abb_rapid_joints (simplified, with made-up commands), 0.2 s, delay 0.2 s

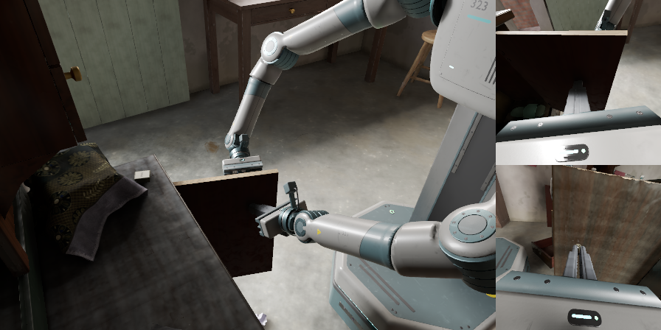R joints 38 53 -99 60 17 63 -151, 501 -322 506, 33 92 -22, 94 -34 0, 6. L joints 62 4 -116 75 41 2 25, 529 -254 551, 8 -86 -50, -100 -9 0, 0. Torso joints 567. Camera 894 341 1268, -39 -68 -62, -86 50 0
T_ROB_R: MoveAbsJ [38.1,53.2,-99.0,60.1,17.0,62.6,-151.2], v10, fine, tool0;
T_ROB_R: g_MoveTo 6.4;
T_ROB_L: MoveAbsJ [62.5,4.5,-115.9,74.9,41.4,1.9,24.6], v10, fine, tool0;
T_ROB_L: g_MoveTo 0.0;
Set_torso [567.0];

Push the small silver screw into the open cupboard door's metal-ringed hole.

T_ROB_R: MoveAbsJ [38.1,52.5,-99.0,59.8,17.2,62.1,-151.2], v20, fine, tool0;
T_ROB_R: g_MoveTo 0.0;
T_ROB_L: g_MoveTo 0.3;
